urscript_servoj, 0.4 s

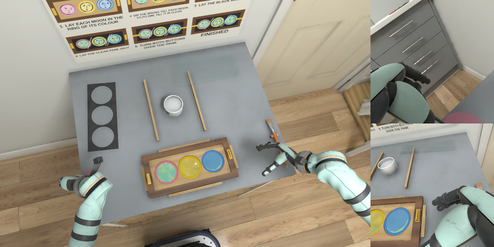R joints -2 67 1 123 96 -66 86, 397 -286 144, -5 77 -63, 88 -27 -39, 81, tips 13 -10 103, 18 89 104, 3 90 105. L joints 23 22 -18 97 27 -125 146, 501 315 11, 27 2 -96, -15 -99 -6, 62, tips 13 12 103, 13 -89 104, 5 -37 62. Torso joints 268. Base. Camera 270 50 980, 33 -14 -93, -24 -97 6
servoj([-0.0282, 1.1651, 0.0175, 2.1420, 1.6705, -1.1476, 1.5012]) # right
rq_move(0) # right
set_thumb([0.013, -0.010, 0.103]) # right
set_index([0.018, 0.089, 0.104]) # right
set_middle([0.003, 0.090, 0.105]) # right
servoj([0.4038, 0.3818, -0.3069, 1.6864, 0.4721, -2.1843, 2.5545]) # left
rq_move(57) # left
set_thumb([0.013, 0.012, 0.103]) # left
set_index([0.013, -0.089, 0.104]) # left
set_middle([0.005, -0.037, 0.062]) # left
set_torso([0.268])
set_base([0.000, 0.000, 0.0000])

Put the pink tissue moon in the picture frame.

servoj([-0.0260, 1.1656, 0.0164, 2.1416, 1.6707, -1.1485, 1.5029]) # right
servoj([0.3923, 0.4164, -0.2948, 1.6859, 0.4755, -2.1517, 2.5282]) # left
rq_move(109) # left
set_thumb([0.010, 0.005, 0.105]) # left
set_base([0.000, 0.000, -0.0001])
